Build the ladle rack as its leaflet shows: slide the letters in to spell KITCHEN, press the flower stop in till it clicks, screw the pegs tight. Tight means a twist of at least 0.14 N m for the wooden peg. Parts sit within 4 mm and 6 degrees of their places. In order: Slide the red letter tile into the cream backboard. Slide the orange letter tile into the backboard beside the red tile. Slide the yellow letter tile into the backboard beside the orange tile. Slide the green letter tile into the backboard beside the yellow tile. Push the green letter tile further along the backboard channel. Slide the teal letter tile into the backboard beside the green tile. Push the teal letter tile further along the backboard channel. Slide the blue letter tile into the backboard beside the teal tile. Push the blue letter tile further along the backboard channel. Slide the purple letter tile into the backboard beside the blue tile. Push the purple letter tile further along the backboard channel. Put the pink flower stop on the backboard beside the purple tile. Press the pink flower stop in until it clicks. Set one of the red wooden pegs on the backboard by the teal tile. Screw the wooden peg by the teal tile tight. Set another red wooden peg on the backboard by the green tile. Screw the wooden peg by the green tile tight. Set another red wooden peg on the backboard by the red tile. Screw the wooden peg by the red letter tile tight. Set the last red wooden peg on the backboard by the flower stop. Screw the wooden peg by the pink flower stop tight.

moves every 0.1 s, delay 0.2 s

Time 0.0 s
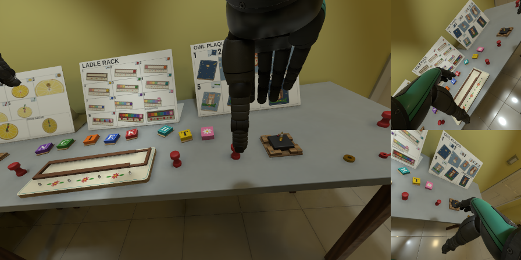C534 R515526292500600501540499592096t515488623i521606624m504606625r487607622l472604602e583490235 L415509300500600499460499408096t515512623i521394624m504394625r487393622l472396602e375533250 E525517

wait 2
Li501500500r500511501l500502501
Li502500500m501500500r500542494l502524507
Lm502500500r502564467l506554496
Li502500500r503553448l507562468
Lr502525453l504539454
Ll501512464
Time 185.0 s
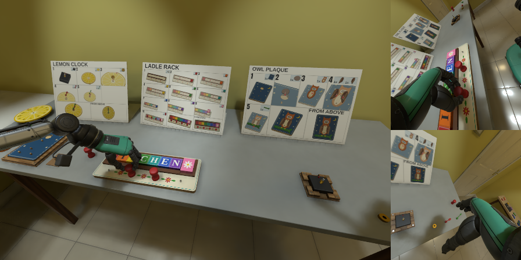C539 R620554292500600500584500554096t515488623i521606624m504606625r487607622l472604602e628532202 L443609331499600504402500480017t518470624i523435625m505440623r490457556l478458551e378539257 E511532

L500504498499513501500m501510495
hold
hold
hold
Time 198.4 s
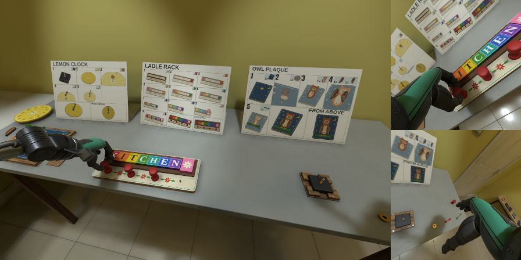C539 R620554292500600500584500554096t515488623i521606624m504606625r487607622l472604602e628532202 L421608333496600500462499408018t516469624i523436625m505435624r490459557l479459551e374530242 E511532

L500501500498540500500
L501500500498543499500
L502501500498548499500
L503501499497554500500
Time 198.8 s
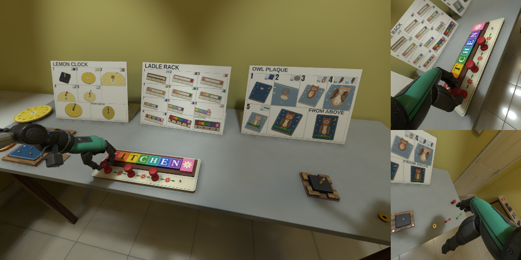C539 R620554292500600500584500554096t515488623i521606624m504606625r487607622l472604602e628532202 L421608333496600501420497440018t516469624i523437624m505435624r490458556l478459551e375533247 E511532

L504501499497558501500t500475490m501510496l500499500
L504501499497558501500t499478492i499509497m501509497e521520546
L503501499497540500500t500491497i499504499m500504499l500499500
L503501499498514500500t500499500i500499500m499500500l500501500
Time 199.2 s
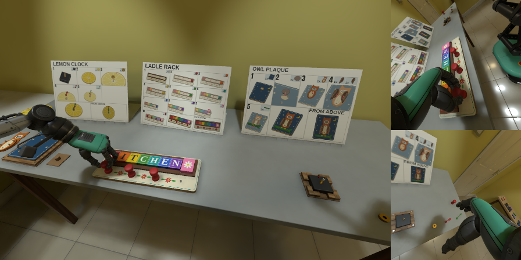C539 R620554292500600500584500554096t515488623i521606624m504606625r487607622l472604602e628532202 L421608333497600501401497512019t516470624i523437624m506436624r490458556l478458551e381542263 E511532

L501501499500483500500t500501500i500498500m499499500
L500500499501459500500t500501500i500497500m500497500
L499500500502445500500i500497500m500497500
L499499500502442500500t501504500i500495500m500495500r500500501
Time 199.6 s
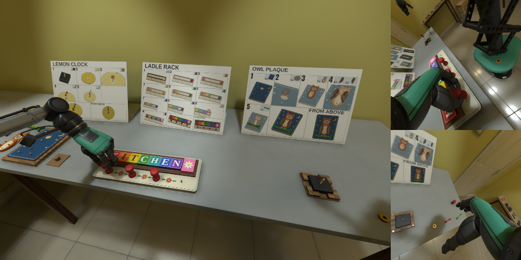C539 R620554292500600500584500554096t515488623i521606624m504606625r487607622l472604602e628532202 L421609333497600501402497518023t515473624i524435624m505435624r490457556l478459551e379541260 E511532

L499499500502447499500t500508500i500492501m500491501r500503503l500500501
L500499500502454499500i500491501m501493501r500502506l501502505
L500499500502458499500t499505500i500495501m501497501r500501504l501501504
L500499500502461499500i500499500r500500503l501501506
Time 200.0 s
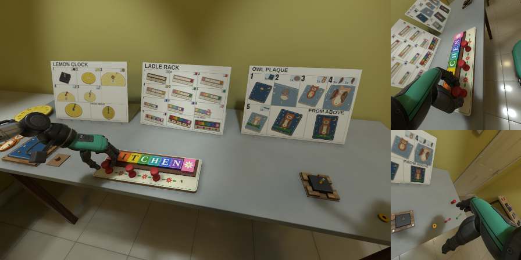C539 R620554292500600500584500554096t515488623i521606624m504606625r487607622l472604602e628532202 L421609334496600500416497445035t516478624i524428625m505427625r490459558l478459551e375533246 E511532

L501499500502464499500r500500502e498495489
L501499500502465500500l500501504
L501499500502463500500r500500502l500500502
L500500500502460500500r500500502
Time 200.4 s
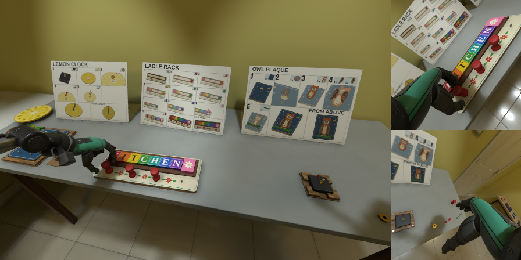C539 R620554292500600500584500554096t515488623i521606624m504606625r487607622l472604602e628532202 L421609333497600500456498410040t515481624i524425625m506426625r490460562l479461558e374530242 E511532

L500500501502457499500t500498500i500502500m500502500r500500503
L500500502502451499500i500501500m500501500
L500500501502445500500t500490499i500505500m500505499r500500499l500500499
L500500501502442500500t500497500m500504500r500500501l501500500
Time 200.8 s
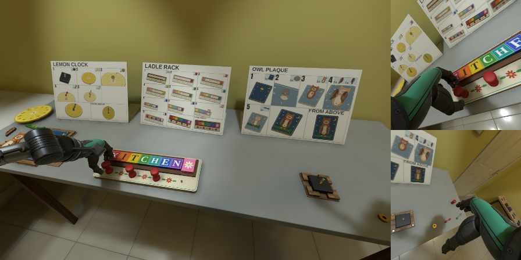C539 R620554292500600500584500554096t515488623i521606624m504606625r487607622l472604602e628532202 L421609334498600500512500401039t515480624i524426625m506427625r490460565l479461559e375533246 E511532

L501500500502443500500t500493500i500509500m500509500
L501500499501462501500t500500501i500503500m500502500r500500501l500500501
L501500499499483501500t501488497i499504498m500503498r500500498l500500499
L499500499t502479493i499507497m500506496r500500497l500500497
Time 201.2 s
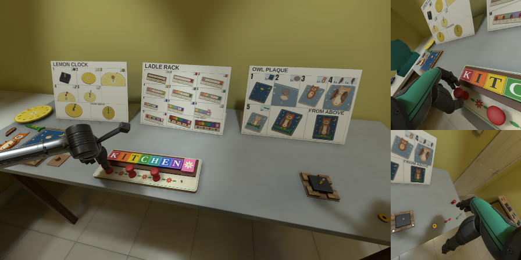C539 R620554292500600500584500554096t515488623i521606624m504606625r487607622l472604602e628532202 L421608334498600502578502438027t515475624i524433625m506433625r490460566l479461559e380543261 E511532

Lt503473491i499510497m500509496
Lt502478492i499511497r500500497
Lt502477492i498514496m500510497r500500497l501499498
Lt502476491i498515496m500511497l501499498
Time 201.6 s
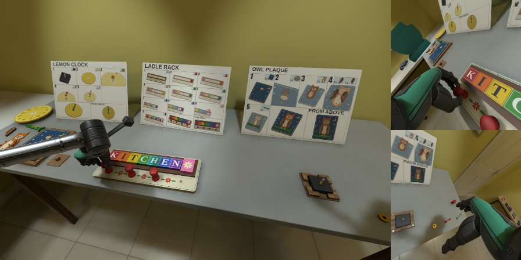C539 R620554292500600500584500554096t515488623i521606624m504606625r487607622l472604602e628532202 L421608334497600500583502444019t516469623i524434624m506436623r491460563l479461557e381544263 E511532

L500500500500503500500r500500497l500499498
L500500500500521500500t502475491i498515496l500500498
L500500500499543501500r499500497l500500498
L500500500498556501500
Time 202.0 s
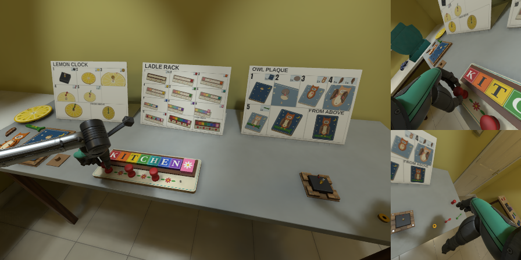C539 R620554292500600500584500554096t515488623i521606624m504606625r487607622l472604602e628532202 L421608334497600500580503440019t515470623i524435625m506437624r491460560l479460554e380542260 E511532

L500500500497559501500t503474490r500499498l500499498
L500501499498554500500e492481467
L501501499498548500500
L501501499498543500500r499499499l500499499
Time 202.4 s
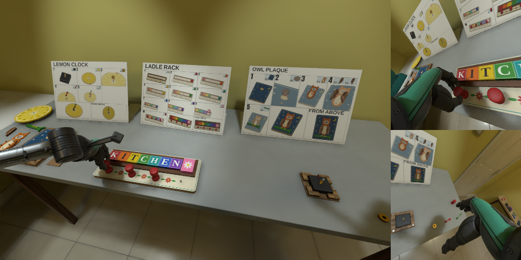C539 R620554292500600500584500554096t515488623i521606624m504606625r487607622l472604602e628532202 L421608334496600500517500401019t515469624i524435625m506437624r490460557l479459552e375533245 E511532

L501501499498540500500
L501501499499537500500
L501501500499536500500r500498499
L501501500498537500500
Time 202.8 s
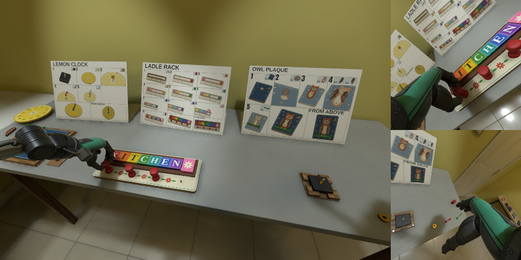C539 R620554292500600500584500554096t515488623i521606624m504606625r487607622l472604602e628532202 L421608334496600500459499409019t515470624i524435625m506437624r490459556l478458551e374530242 E511532

L501501500497540500500
L502501499497543500500
L502501499498550500500
L502501499497556500500
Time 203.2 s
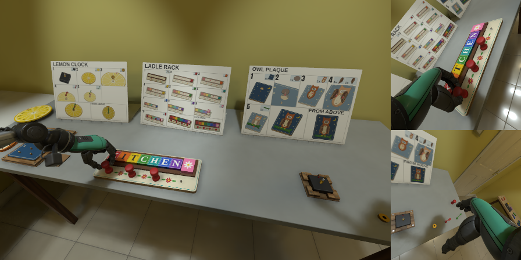C539 R620554292500600500584500554096t515488623i521606624m504606625r487607622l472604602e628532202 L421608334497600501418498443019t515470624i524436625m506437624r490457556l478458551e375534248 E511532

L503502499497559501500
L503502498497555501500t503480493i498510496m500507497
L503501498498534501500t501493498i499503499m500502499e515511529
L502501499498508501500t500499500i500499500m500499500
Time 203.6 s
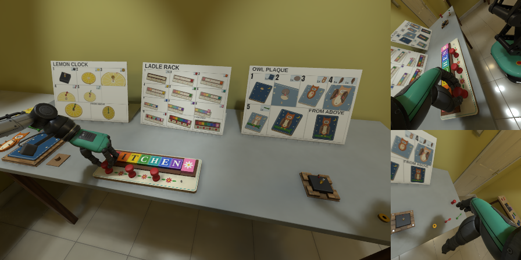C539 R620554292500600500584500554096t515488623i521606624m504606625r487607622l472604602e628532202 L422608334498600502401498516019t515471624i524436625m506438623r490457556l478458551e382543264 E511532

L500501499500477501500t499500500i500498501m500497501
L499501499501455501500t499500500i500497501m500497501
L498500499502444500500t500500499i500497500m500496500
L499499500502443499500t501505500i500494500m500494501r500501501l500501501
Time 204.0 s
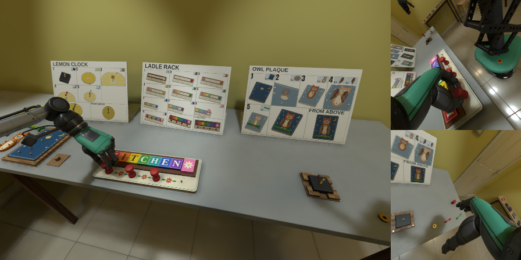C539 R620554292500600500584500554096t515488623i521606624m504606625r487607622l472604602e628532202 L422609334497600501401497515023t515474624i524435625m506436624r490457556l478458551e379541260 E511532

L499499500502448499500t501509500i500492500m500491501r500501502l500500503
L499499500502454499500t500507500i500494500m500493501r500502506l500501504
L499499500502459500500t500503500i500497500r500501504l501502506
L500499500502462500500r500503504e497493485
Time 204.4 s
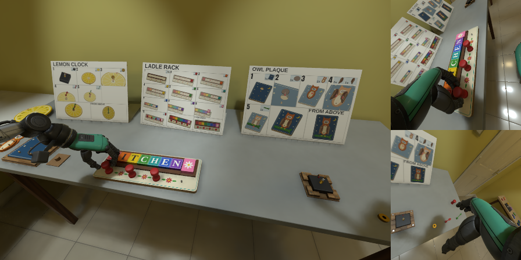C539 R620554292500600500584500554096t515488623i521606624m504606625r487607622l472604602e628532202 L421609334497600500418497443036t515479624i524427625m506428625r490458557l478458553e375533246 E511532

L501498500502464499500r500502504l500501502
L501498500502464499500l500500502
L501500499502462500500
L500500500502459500500r500499501
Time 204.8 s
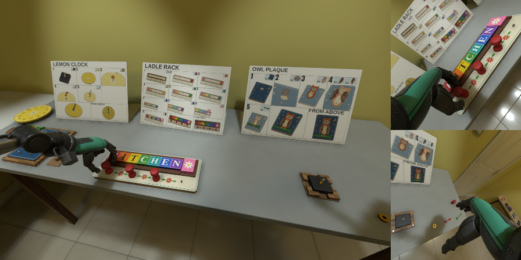C539 R620554292500600500584500554096t515488623i521606624m504606625r487607622l472604602e628532202 L421608334497600500459499409040t515481624i524426625m506426625r490461563l478460557e374531242 E511532

L500499501502456500500t500497500i500503500m500503500r500499502l501501501
L500499501502450499500t500496500i500502500m500502500r500499501
L500500500503444500500t501488498i499505499m500505499r500499498l501500498
L500500500502442500500t500497500i500504500m500504500r500500501l500500501
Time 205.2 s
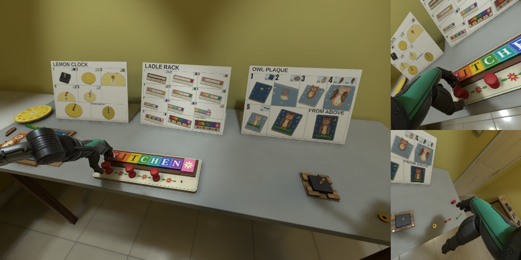C539 R620554292500600500584500554096t515488623i521606624m504606625r487607622l472604602e628532202 L421608334498600500516500401037t515479624i524427625m506427625r490460565l479461559e375534247 E511532

L500500500501447500500t500493500i500509500m500509500r500500501l500500501
L500500500500466500500t500499500i500500501m500500501l500500501
Lt501487497i499503499m500503498r500499498l500500498
Lt503477492i499506497m499506496r500500497
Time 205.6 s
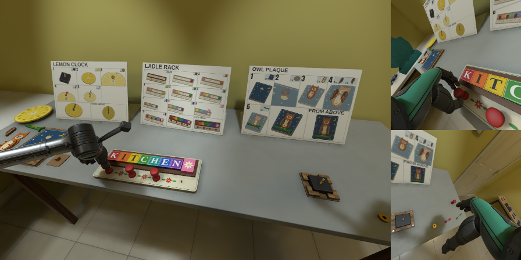C539 R620554292500600500584500554096t515488623i521606624m504606625r487607622l472604602e628532202 L421608334498600501579502439026t515475624i524434625m506434625r490460566l479461560e380543261 E511532

Lt503474491i499510497m499509496r500500497l501500497
Lt502476491i499513496m499511496r500500497
Lt502477492i498514496m500510497r500500497l501499497
L500499500500510501500i498515496m500510497r500500497
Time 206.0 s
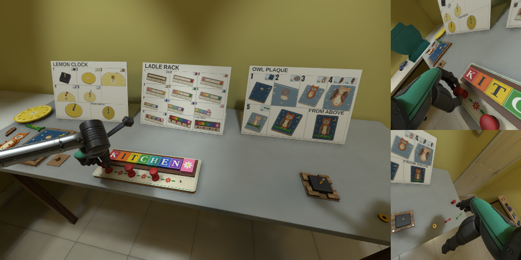C539 R620554292500600500584500554096t515488623i521606624m504606625r487607622l472604602e628532202 L421608334498600501582502443019t516468623i524433625m506436623r490460563l479461557e381543262 E511532

L500500500499532501500t502476491m500510497r500500497l500500498
L499500500498550501500r500500497l500500498
L500500499497558501500
L500500499498557500500
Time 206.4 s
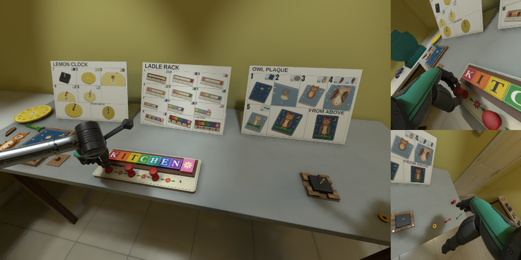C539 R620554292500600500584500554096t515488623i521606624m504606625r487607622l472604602e628532202 L421608334497600500563502422018t515469623i524434625m505437624r490460560l479460554e377538254 E511532

L501500499498551500500r499499498l500499498
L501501499498545500500e497491483
L502501499498541500500
L501500499499538499500r500498499l500499499
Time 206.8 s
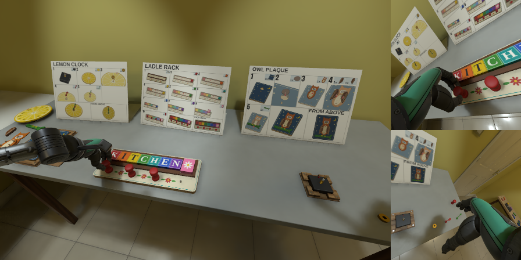C539 R620554292500600500584500554096t515488623i521606624m504606625r487607622l472604602e628532202 L421609334496600500493500400018t515469623i524434625m505436624r490459557l479460552e374531243 E511532

L501501499499536500500
L500501500498537500500
L501501500498539500500
L502501499498542500500
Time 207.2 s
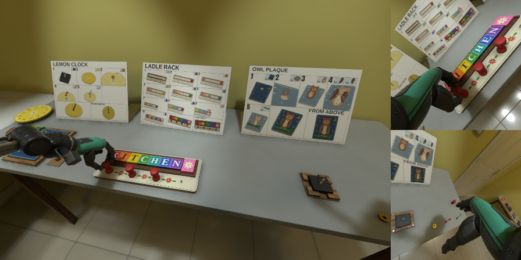C539 R620554292500600500584500554096t515488623i521606624m504606625r487607622l472604602e628532202 L421608334497600501443499418018t515469623i524435625m505437624r490458556l478458551e374531243 E511532

L502501499498546501500
L502501499497553501500
L503501499497558501500
L503502498497560501500
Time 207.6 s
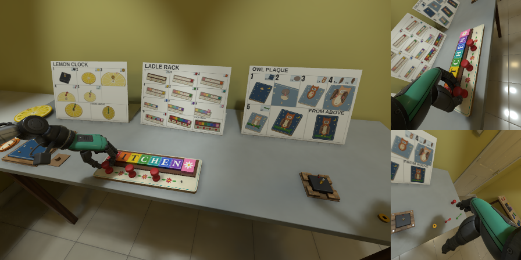C539 R620554292500600500584500554096t515488623i521606624m504606625r487607622l472604602e628532202 L421608334497600501406498465018t515469623i524435625m505437624r490458556l478458551e377537253 E511532

L503501498497546501500t501486496i499506498m500504498
Lt500499500i500499500m500499500
L501501499499492501500t500500499i500498500
L499501499501465501500t500500499i500498500m500497500
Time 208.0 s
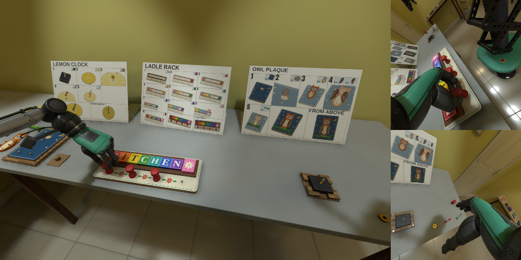C539 R620554292500600500584500554096t515488623i521606624m504606625r487607622l472604602e628532202 L422608334498600501406498534019t515471624i523436625m505438623r490458556l478458551e383544266 E511532

L498500499502448500500t500500499i500497500m500497500
L498499499502442500500t501501500i500497500m500497500
L498499499502445499500t501509500i500491500m500492501r500500503l500501503
L499499500502452499500t500509501i500493501m501493502r500501504e492482470
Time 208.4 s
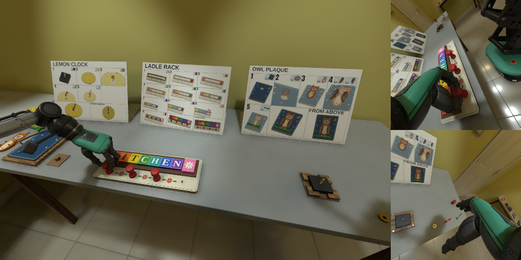C539 R620554292500600500584500554096t515488623i521606624m504606625r487607622l472604602e628532202 L422609334497600501401497485024t515472623i524432625m505434623r490458556l478458551e377537253 E511532

L499500500502457500500t500507501i500496501m501494502r500502507l501502506
L500500500502460500500t500502501m501497501l500501504
L500498500502463499500i500501500r500500504l500500503
L501499499502465499500r500500502l500500502e499497494
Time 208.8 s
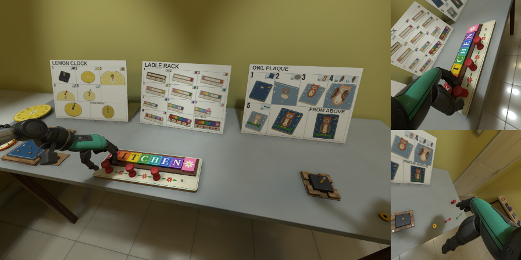C540 R619553292500600500584500554096t515488623i521606624m504606625r487607622l472604602e628532202 L421608333497600500433497426040t515481624i524425626m506427625r490459561l478460555e374529243 E511532

L500499500502464500500r500500502
L500498501502462500500
L500501500502459500500r500500502l501500501
L500500501502454500500t500497500i500502500m500501500
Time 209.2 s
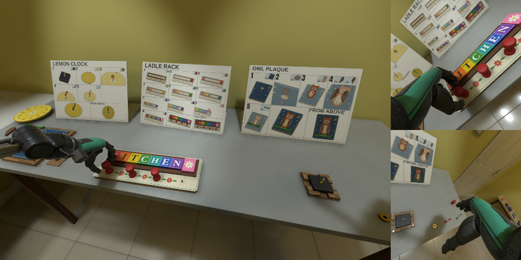C539 R620554292500600500584500554096t515488623i521606624m504606625r487607622l472604602e628532202 L421608334497600500477499403040t515481625i524426626m506426625r490459565l478460558e374530243 E511532

L500500501502448499500t500489498i500506499m500505499r500500499l501500500
L500499501502443499500t500495500i500506500m500505500r500501500l500501501
L500499500502441500500t500492500i500509500m500510500
L500500500501454501500t501498500i500501500m500501500r500500501
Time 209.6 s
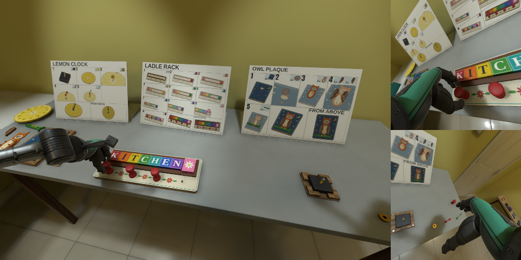C539 R620554292500600500584500554096t515488623i521606624m504606625r487607622l472604602e628532202 L421608334499600500543501410032t515476624i524429625m506429625r490459565l479460559e376537252 E511532

L500500500500476501500t502488497i499504499m500503498r500499498l500499498
L500500499499492501500t503478493i499507497m500506496r500500497l501500497
L499500499t503474491i499510497m499510496r500500497l501499497
Lt502478492i499511496m499507497r500500497l501499497
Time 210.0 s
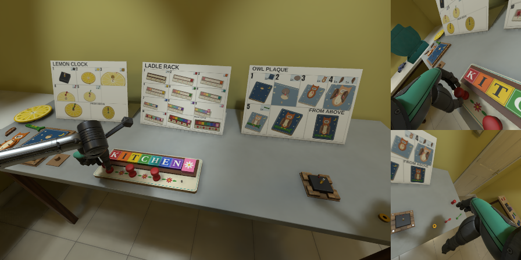C539 R620554292500600500584500554096t515488623i521606624m504606625r487607622l472604602e628532202 L421608334498600501582503443023t515472624i523434625m506434624r490459565l479461558e380544262 E511532

Lt502476491i498517495m500508498r500500497l501500498
L500500500500503500500r500500497l500500498
L500500500499521500500i497518495m500508498r500500497l500500498
L500500501498543501500t504475491m500508497l500500498
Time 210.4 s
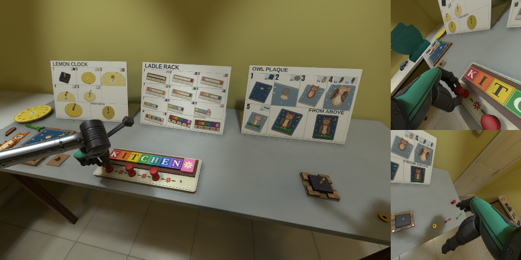C539 R620554292500600500584500554096t515488623i521606624m504606625r487607622l472604602e628532202 L421608334497600501582503443017t515468623i524433625m506439623r490460561l479460555e380544262 E511532

L500500500498556501500r500499497l500499498
L501500499498559501500
L502500499498554500500
L502501499498548500500i497518494m499509496r499499499l500499499e496488479
